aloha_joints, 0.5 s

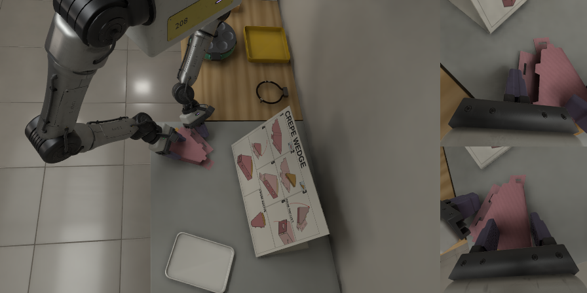R joints -6 31 -85 84 -74 -39 -71, 116 -73 43, 61 47 -64, 55 -83 -9, 60. L joints -25 9 -53 72 -86 -47 -71, 128 48 25, 76 -3 -64, -4 -100 0, 0. Torso joints 711. Base. Camera 502 -463 1190, -23 40 -89, 69 71 14
[-0.436, 0.158, -0.920, 1.265, -1.504, -0.812, -1.243, 0.00, -0.104, 0.533, -1.488, 1.470, -1.291, -0.688, -1.237, 0.64, 0.711, 0.000, 0.000, 0.000]

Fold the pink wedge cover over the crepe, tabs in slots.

[-0.459, 0.160, -0.914, 1.323, -1.481, -0.816, -1.300, 0.00, -0.105, 0.531, -1.487, 1.462, -1.287, -0.692, -1.245, 0.63, 0.711, 0.000, 0.000, 0.000]
